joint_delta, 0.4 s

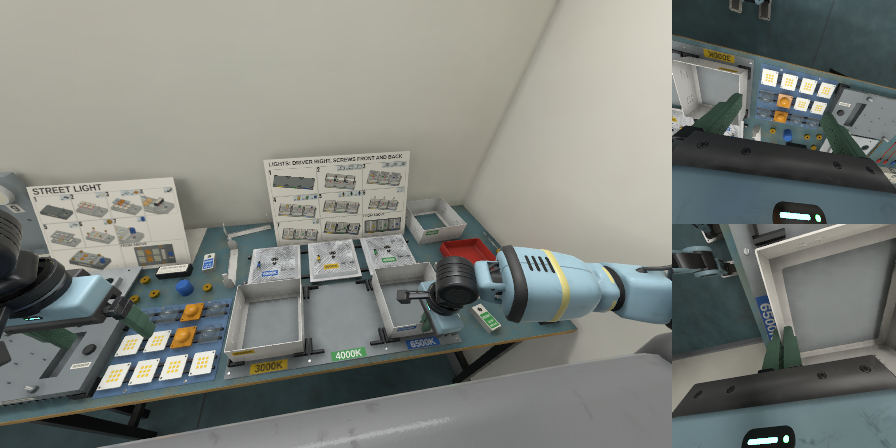R joints 77 61 -98 123 63 -72 -24, 331 -274 60, 2 0 -100, 100 1 2, 2. L joints 107 78 -91 134 94 -92 56, 311 332 266, 0 0 -100, 1 100 0, 110. Torso joints 505. Base. Head -8 42. Camera 111 -11 638, 74 -10 -67, -14 -99 0

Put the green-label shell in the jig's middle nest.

R496498497497494504501518 L501501501501501499500500 B500500500 E499499
